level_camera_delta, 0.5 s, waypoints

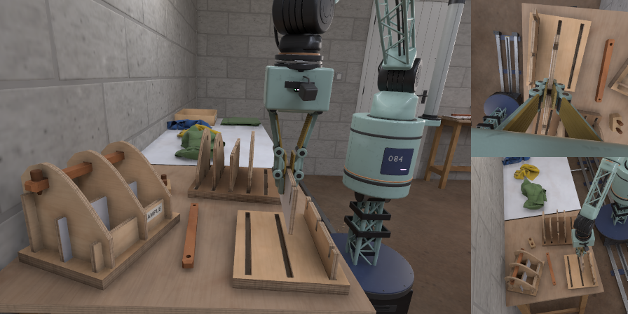R 120 219 567, 1 100 5, -100 1 5, 8. Camera 338, 1 28 96, 100 -4 0

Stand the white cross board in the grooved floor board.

R489510432499499500492
